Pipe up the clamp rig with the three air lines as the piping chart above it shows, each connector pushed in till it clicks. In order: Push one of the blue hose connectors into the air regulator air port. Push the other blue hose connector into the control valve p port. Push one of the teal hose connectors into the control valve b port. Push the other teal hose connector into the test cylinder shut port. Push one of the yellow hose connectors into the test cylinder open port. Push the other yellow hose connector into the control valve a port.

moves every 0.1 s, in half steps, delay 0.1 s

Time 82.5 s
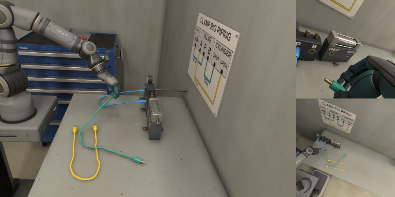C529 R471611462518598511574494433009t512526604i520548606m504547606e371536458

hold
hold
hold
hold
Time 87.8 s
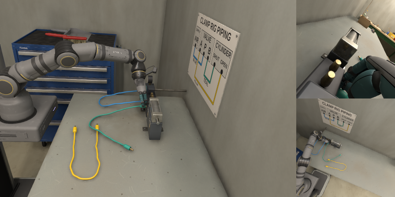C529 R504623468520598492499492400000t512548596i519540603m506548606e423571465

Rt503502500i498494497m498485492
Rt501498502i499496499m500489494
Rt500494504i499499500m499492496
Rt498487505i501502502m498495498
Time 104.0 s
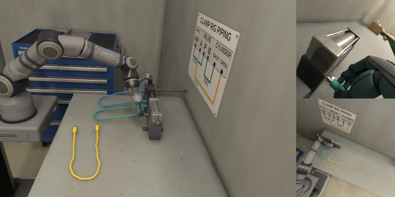C529 R500624450520598498517494402009t513527604i520549605m505548605e414557450

R502500501t503523491i498488495m499488494
R504500502t505536481i497481491m499482489
R507500504t506540475i496478489m499480486
R510500503t507541473m500480487
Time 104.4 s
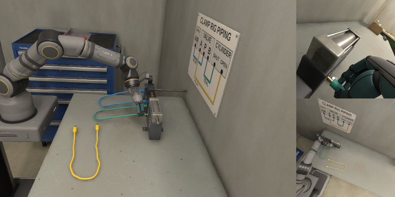C529 R501624451520598498517494402007t512528604i517549605m504547605e414557450

R512500502
R514500503t507541473i497478489m499479487
R516502504
R513502505
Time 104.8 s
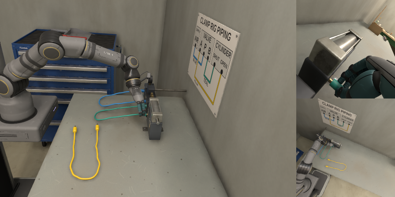C529 R502624451520598498517494402006t513530604i519549605m505547605e415559451

R515502506
R519502508
R520504509
R521504511
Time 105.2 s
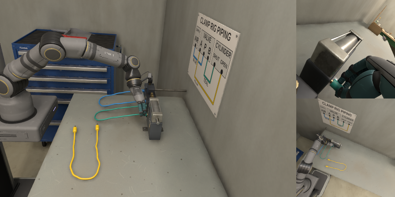C529 R503624451520598497516494402006t512530604i519549605m505548606e416560451

R526504512
R526504512i496477489m499477486
R526506512
hold
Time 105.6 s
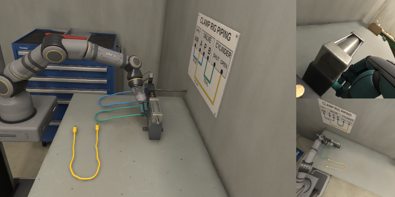C529 R504624451520598497516494401005t512531603i519549605m504548606e417561452

Rt506534478i496480490m499477485
R508516515502496501500t504515491i497489494m499482489
Rt503508495i498492496m499486491
Rt502504498i499494497m500488493
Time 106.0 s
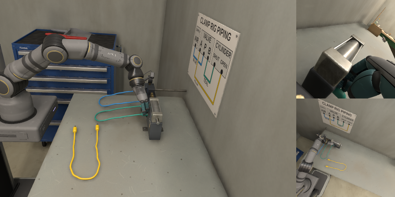C529 R505623451521598496516493402000t513549596i519541602m505545605e418562452

R505512512t502502499i499496498m500490494
R505504503t501491504i500503501m500498498
R503500499t500478507i501512502m502507500
R504498497t499474508i501515503m500511501
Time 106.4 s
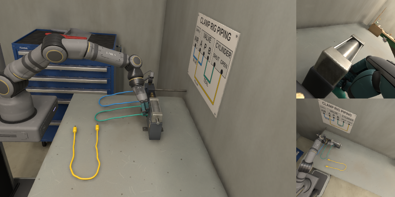C529 R505623451521598497517493402000t513548597i519541603m505546605e417561452

R496502498500502500500t499475507i502517503
R488508496496510498500i502518503m501508501
R479514498496516495500t500491501i501514502
R472516501496518495500t501497501i499507500
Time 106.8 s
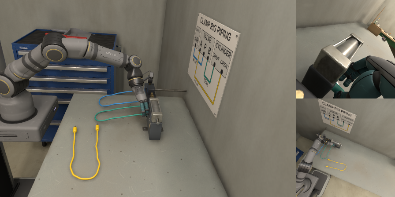C529 R504623451521598496514493401021t512524604i521559606m505556605e417560452

R474512502496516495500i499497500
R484508500i500494499
hold
Ri500497500
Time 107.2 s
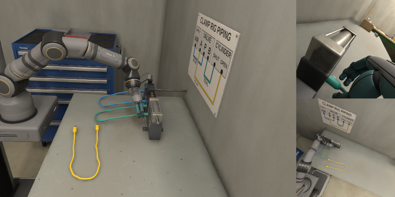C529 R501625451523597492506490401023t513522605i520558605m506557605e416559453

hold
hold
R496486500t500497500i500502500m500503500
R491470500500496500500t500492500i500508500m500508500
R483452489502478501500t500492500i500509500m500508500
